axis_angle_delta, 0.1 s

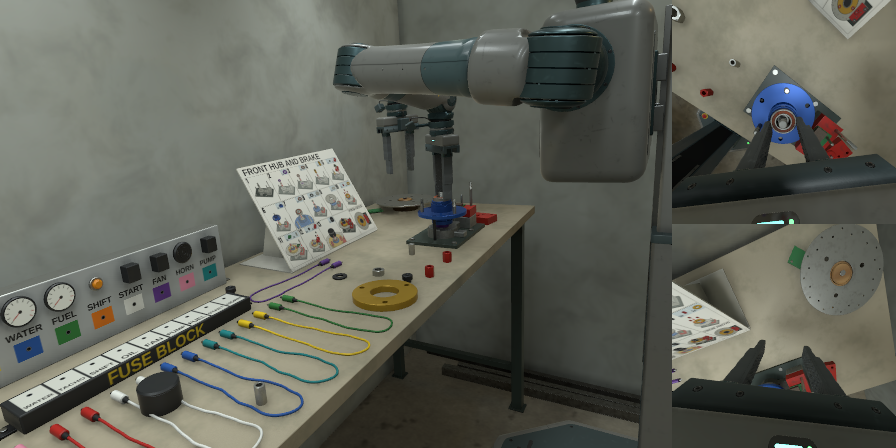R 631 -311 184, 0 0 -100, -50 -86 0, 69. L 439 -192 130, 0 0 -100, 71 -71 0, 45. Base. Camera -67 1048 394, 57 -79 -24, -82 -56 -9

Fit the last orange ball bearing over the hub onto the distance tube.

right position: 0.0 0.0 0.0
left position: 0.0 0.0 -0.4; gripper: 3.5
base: 0.0 0.0 0.0
